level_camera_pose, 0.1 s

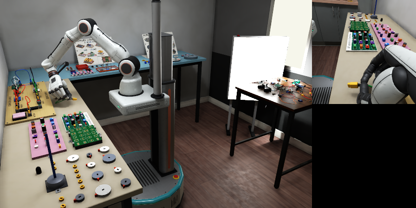R -590 628 1591, 49 87 1, 9 -4 -100, 0, tips 24 57 155, 27 74 157, 9 63 93, -14 60 82, -31 58 75. Base. Camera 1516, -1 39 92, 100 2 0
R352657648549587501509496400000t500500500i500500500m500500500r500500500l500500500 B500500500

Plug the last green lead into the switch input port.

R351653647546589501507497400001t502512494i502489493m500500499r500501498l500500499
